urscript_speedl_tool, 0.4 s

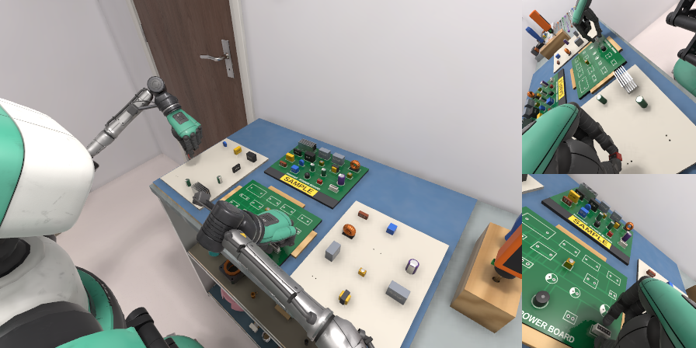R -21 507 350, 4 100 5, 74 -7 67, 7, tips 15 32 125, 15 62 126, 7 45 64, -11 42 57, -22 41 52. L -281 477 697, 0 100 1, -73 -1 69, 0, tips 15 -37 124, 17 -54 126, 7 -44 66, -10 -41 59, -21 -40 53. Base. Camera 551, -6 64 76, 100 10 0

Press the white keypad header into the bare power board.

speedl(in_tool([-0.001, -0.028, -0.022, 0.00, 0.00, 0.00]), a=5) # right
rq_move(235) # right
set_thumb([0.000, 0.000, 0.000]) # right
set_index([0.000, 0.000, 0.000]) # right
set_middle([0.000, -0.002, 0.013]) # right
set_ring([0.003, -0.005, 0.014]) # right
set_little([0.000, -0.004, 0.010]) # right
speedl(in_tool([-0.001, 0.000, 0.000, 0.00, 0.00, 0.00]), a=5) # left
rq_move(255) # left
set_thumb([0.000, 0.000, 0.000]) # left
set_index([0.000, 0.000, 0.000]) # left
set_middle([0.000, 0.000, -0.003]) # left
set_ring([0.000, -0.001, -0.002]) # left
set_little([0.000, -0.001, -0.003]) # left
set_base([0.000, 0.000, 0.000])
